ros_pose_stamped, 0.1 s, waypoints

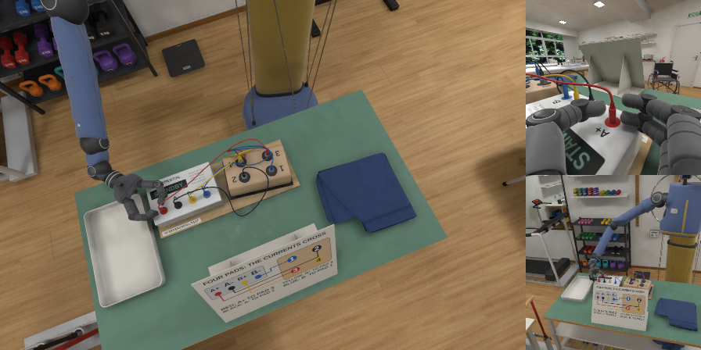R 824 -536 115, 60 80 -7, 79 -61 -6, 22, tips 0 -23 159, 15 21 160, -15 22 161. Base. Camera 1032 -166 1047, -30 0 -95, 9 100 -3
pose: {position: {x: 0.8238, y: -0.5355, z: 0.1154}, orientation: {x: -0.664, y: -0.304, z: -0.602, w: 0.323}}
gripper: {position: 0.0217}
thumb: {thumb_x: 0.0000, thumb_y: -0.0227, thumb_z: 0.1588}
index: {index_x: 0.0152, index_y: 0.0213, index_z: 0.1601}
middle: {middle_x: -0.0152, middle_y: 0.0216, middle_z: 0.1606}
base: {forward: 0.0000, left: 0.0000, turn_left: 0.000}

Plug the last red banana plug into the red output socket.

pose: {position: {x: 0.7902, y: -0.5726, z: 0.1454}, orientation: {x: -0.662, y: -0.303, z: -0.604, w: 0.324}}
gripper: {position: 0.0219}
thumb: {thumb_x: 0.0000, thumb_y: -0.0238, thumb_z: 0.1590}
index: {index_x: 0.0152, index_y: 0.0214, index_z: 0.1603}
middle: {middle_x: -0.0152, middle_y: 0.0224, middle_z: 0.1605}
base: {forward: 0.0001, left: 0.0000, turn_left: 0.001}
